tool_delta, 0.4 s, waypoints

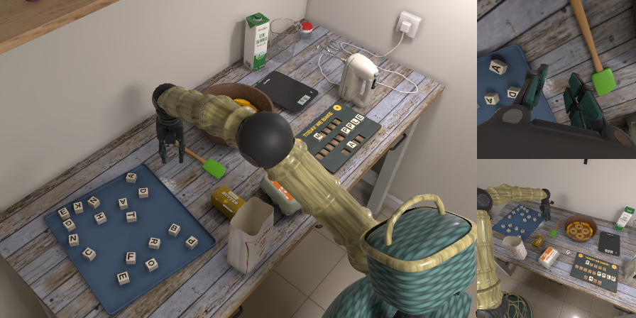R -166 1128 1047, 0 100 -1, 100 0 9, 40. Base. Camera 1217, 3 74 68, 100 -4 0

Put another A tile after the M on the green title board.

R486368515501500522500 B500500500
